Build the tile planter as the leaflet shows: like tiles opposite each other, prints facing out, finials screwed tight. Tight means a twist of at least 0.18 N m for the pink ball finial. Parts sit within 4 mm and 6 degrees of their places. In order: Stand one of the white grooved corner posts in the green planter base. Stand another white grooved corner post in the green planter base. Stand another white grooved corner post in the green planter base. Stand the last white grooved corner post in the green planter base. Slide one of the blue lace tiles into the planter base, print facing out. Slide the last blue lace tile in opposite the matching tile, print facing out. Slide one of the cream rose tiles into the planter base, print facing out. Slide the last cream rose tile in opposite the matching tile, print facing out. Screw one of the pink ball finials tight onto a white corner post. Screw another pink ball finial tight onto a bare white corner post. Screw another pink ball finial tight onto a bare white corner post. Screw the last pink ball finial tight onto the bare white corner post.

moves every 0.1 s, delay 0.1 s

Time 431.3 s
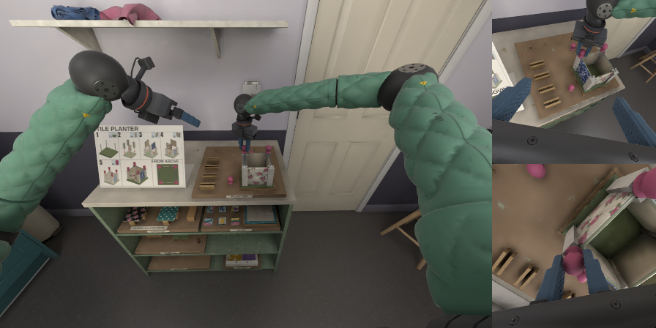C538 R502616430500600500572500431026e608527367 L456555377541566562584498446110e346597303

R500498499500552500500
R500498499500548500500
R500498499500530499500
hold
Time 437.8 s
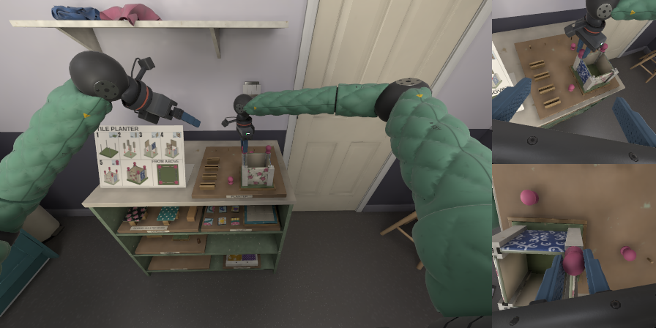C538 R501616430500600500490500600026e611537368 L456555378541566562584498446110e346597303

R502498498500550500500e492499503
R501498498500551500500
R501498498500550500500
R501498498500552500500e491498503
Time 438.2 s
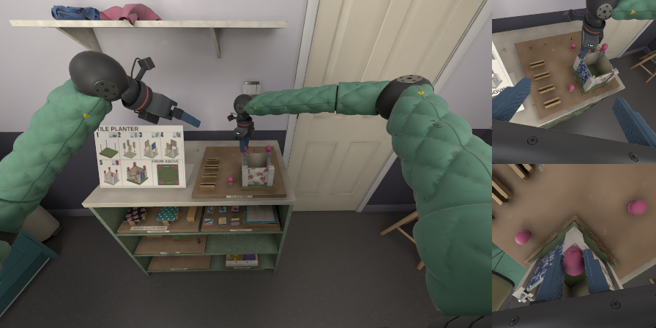C538 R501617430500600500563500578026e610535368 L456555377541566562584498446110e346597302

R501498498500551500500
R501498498500550500500
R501498498500550500500e490497503
R501498498500552500500
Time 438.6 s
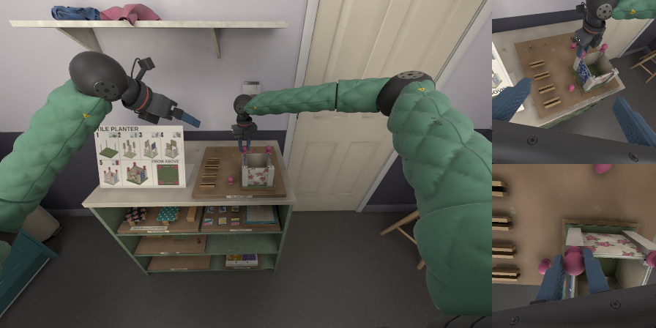C538 R502617430500600500599500512026e609532368 L456555377541566562584498446110e346597302

R501498498500552500500
R501498498500550500500
R501498498500551500500e489495503
R500498498500552500500
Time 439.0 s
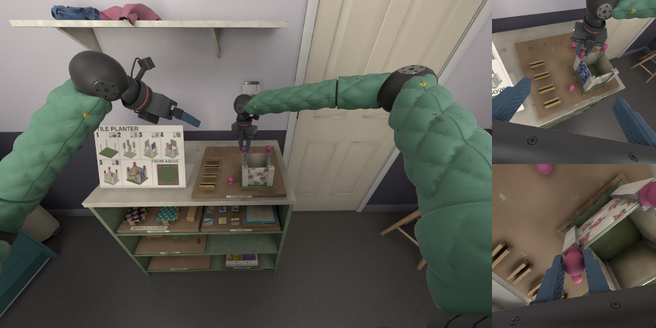C538 R502617430500600500572500430026e608528367 L456555377541566562584498446110e346597302

R500498499500551500500
R500498499500551500500
R500498499500540500500
R500498499500519500500
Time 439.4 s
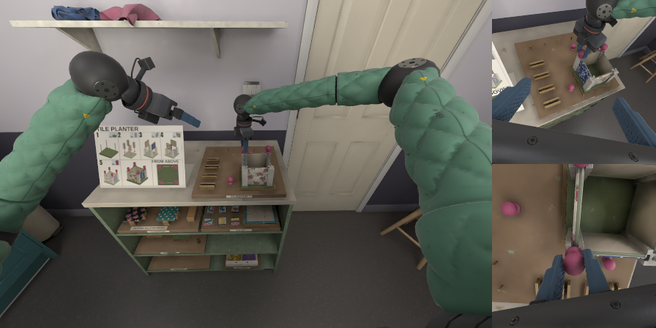C538 R502617430500600500514500401026e607525367 L456555378541566562584498446110e346597303

hold
hold
R500498499500500500510
R500498499500500500509
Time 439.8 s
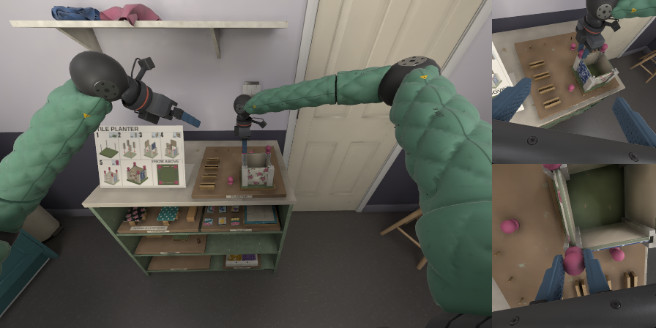C538 R502617430500600500505500400026e607525367 L456555378541566562584498446110e346597303

hold
hold
R501498499500498500500
R501498499500492500500
